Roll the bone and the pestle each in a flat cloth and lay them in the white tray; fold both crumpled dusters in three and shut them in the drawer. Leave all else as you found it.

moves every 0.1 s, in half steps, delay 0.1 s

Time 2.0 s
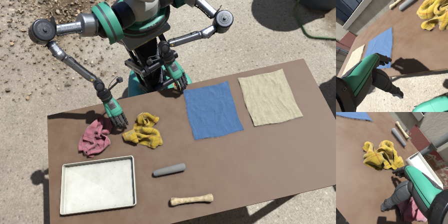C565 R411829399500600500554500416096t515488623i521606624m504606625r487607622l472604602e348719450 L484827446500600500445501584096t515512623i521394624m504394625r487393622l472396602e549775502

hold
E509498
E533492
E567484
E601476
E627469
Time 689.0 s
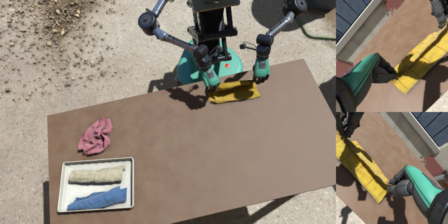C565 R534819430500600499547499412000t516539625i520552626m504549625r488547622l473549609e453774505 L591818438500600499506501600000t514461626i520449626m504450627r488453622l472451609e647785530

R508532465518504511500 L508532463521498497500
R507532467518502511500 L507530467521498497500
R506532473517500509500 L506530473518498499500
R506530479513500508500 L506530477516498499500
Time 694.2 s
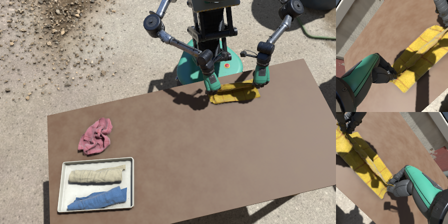C565 R534824430492599514545516412000t516540625i522552626m504549625r488547622l473549609e462774499 L591823437501599517505483598000t514461626i520449626m504450627r488453622l472451609e640783523

R506526473507500505500 L506526473509500497500
R506526475508500503500 L506526473508500499500
R504522476508500503500 L506524475508500499500
R503518480506500503500 L506520479506500499500
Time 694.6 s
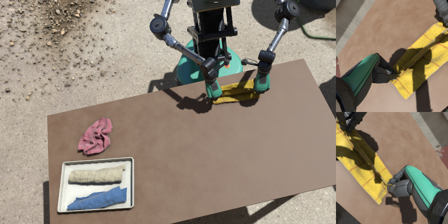C565 R535830425489597521544523413000t516540625i522552626m504549625r488547622l473549609e470775496 L592828431501597523505477597000t514461626i520449626m504450627r488453622l472451609e633782519

R502512486504500503500 L505512485504500499500
R501508492502500502500 L503506492
R501504496 L501502496
hold
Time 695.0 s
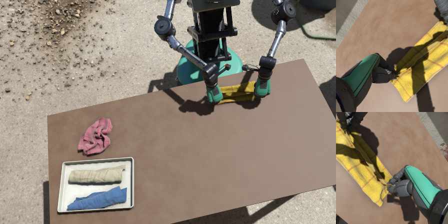C565 R536833422488596524544527414000t516540625i522552626m504549625r488547622l473549609e475775494 L593831428501596527505473596000t514461626i520449626m504450627r488453622l472451609e628781516

hold
L502500502
L502500502502500500500
hold
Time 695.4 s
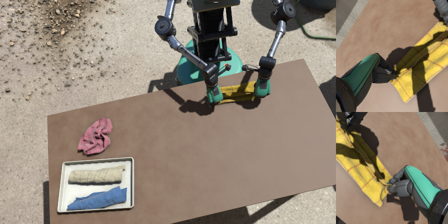C565 R536833422487596524544527414000t516540625i522552626m504549625r488547622l473549609e475775494 L593832428501596527504473596000t514461626i520449626m504450627r488453622l472451609e628781516

hold
R498500500
R501502496502500500500 L503502496502500498500
R504502488506500503500 L501504492504500499500
R505504483508500503500 L502504488506500499500
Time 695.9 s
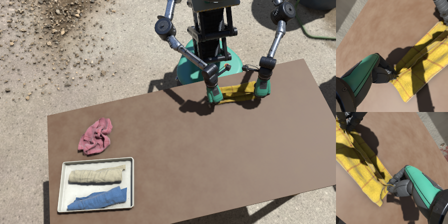C565 R536833422487596524544527414000t516540625i522552626m504549625r488547622l473549609e476775494 L593832428501596528504472596000t514461626i520449626m504450627r488453622l472451609e628780515

R505504481506500503500 L502504488506500499500
R502504486504500503500 L501502492506500499500
R501500492 L501502496
R501500496
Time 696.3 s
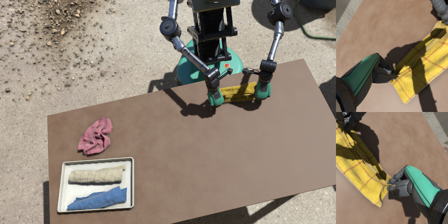C565 R537834419485595528543532416000t516540625i522552626m504549625r488547622l473549609e482774492 L593832426501595532504468595000t514461626i520450626m504450627r488453622l472451609e623778513

hold
R500500498
hold
hold
Ri498490496 Li500509497
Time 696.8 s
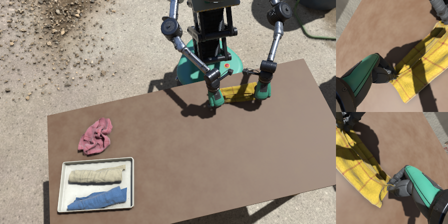C565 R537834418485595529543532416000t516540625i522552626m504549625r488547622l473549609e483774492 L593832426501594533504467594000t514461626i520449626m504450627r488453622l472451609e622778513

Rt500509496i499495498m500501499r499505500l499504501 Lt502487496i500504499m500501498r499495501l499495501
Rt499497498i499505499m500510500r500509500l498512501 Lt502500498i500493500m500490500r500491500l499490501
Rt499489500i499510500m500516501r499520502l499514500 Lt501510499i500486500m500486499r499480502l501486500
Rt499488500i499510499m500514500r500515501l500515500 Lt501512499i500486500m501487499r500486500l500488500
Ri500510500m500508500r500509499l501508499 Li500489499r500491499l501495499
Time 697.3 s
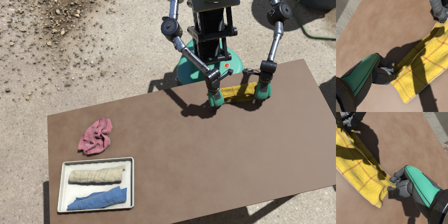C565 R537834418485595529543532416005t515537624i521557626m504558625r487557622l471559610e483774492 L593833426501594533504467594004t515462625i521444626m504442626r487443622l472442610e622778513

Rl501504499 Li500495500l500494499
Rt500499500i500505500 Lt500501500i500497500m500499500
Rl500501500
R500500500498500500500 L500500498498500500500l500499500
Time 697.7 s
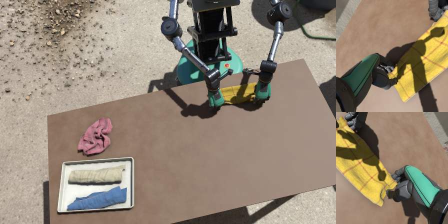C565 R537834418485595528543532416022t515528624i521565625m504565625r487566621l473567609e483774492 L593832426502594533504467594023t515472625i521434625m504435625r487434621l472433609e622778513

R500500498496500497500 L500500498496500501500
R500500498494500497500 L500500498492500501500
R498498498492500497500i500501500 L500498498490500500500
R499498496489500494500 L503498496486500500500i500500501
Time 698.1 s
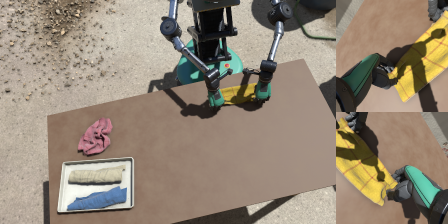C565 R537834418486595526543530415023t515528624i521567625m504565625r487566621l472568609e482774492 L593832425501595530504470595023t515472625i521434625m504435625r487434621l472432609e624778513

R499498492483500491500i500499500 L503498492484500501500i500501500
R502500488482500489500 L504500490479500503500
R503498484480500489500i500498500 L504498487475500502500e530510517
R503498482478500488500 L505498485475500502500
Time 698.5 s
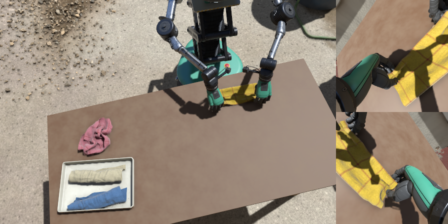C565 R537834416491598516545518412023t515528624i521566625m504565625r487566621l472568609e477776494 L594832423501598519505481598022t515472625i521435625m504434625r487434621l472432609e628781516

R505496483476500488500 L505498485476500500500
R503500484478500488500t500503500m500499500r500496500l500495500e476506510 L502500486475500502500
R503500482480500489500t501507499i500498500m500498500r500495500 L505498485475500502500
R501498484479500491500t501507498 L504498487477500502500
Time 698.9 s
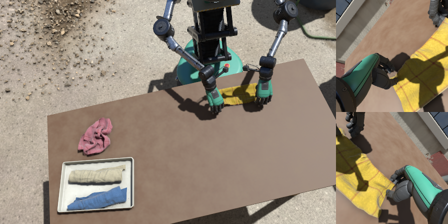C565 R538834411499600501546501411022t515529624i521565625m504565625r487565621l472567609e472778496 L595832419500600502505498600022t515472625i521435625m504434625r487434621l472432609e633784520

R502498488481500491500t500504499i500498500r501497500l500497500 L504500488480500501500
R501496492485500492500t499495501i500502500m500502500r500505500l500504500 L504498490484500501500
R501496494489500494500m500502500r500505500l500505500 L501496494488500500500
R501498496494500497500
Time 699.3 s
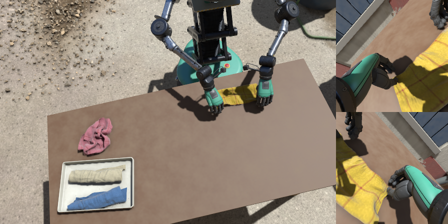C565 R539833408506599488545487412015t515534623i521563625m504564625r488561621l472563609e469779498 L595832416499599487505513599022t515472625i521435625m504434625r487434621l472432609e636786523

hold
hold
hold
R500496502t500498500i500502500m500502500r500502500l500502500 L500496500t500501500i500499500m500499500r500498500l500499500
R500492500t500495500i500505500m500505500r500505500l500505500 L500492500t500507500i500493500m500493500r500493500l500493500
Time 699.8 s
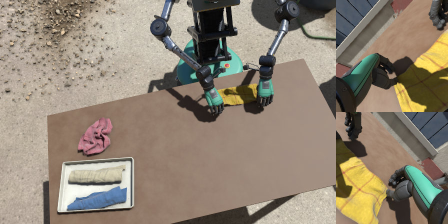C565 R539833407507599486545484412022t515529624i521566625m504566625r487566621l472568609e469780499 L596832416499599485505515599022t515472625i521435625m504434625r487434621l472432609e636787523

R500484500 L500484500
R500478500 L502478500498500500500
R498470502 L508468503
R495462505500502500500 L515462510496500501500
